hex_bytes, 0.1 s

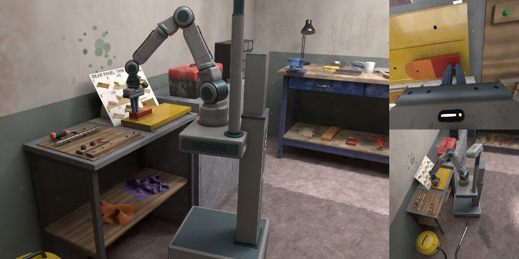R -312 492 1723, 0 100 1, -54 1 -84, 8. Base. Camera 1433, 0 33 94, 100 0 0

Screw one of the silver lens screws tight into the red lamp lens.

800800800800804A9FFFF800800800
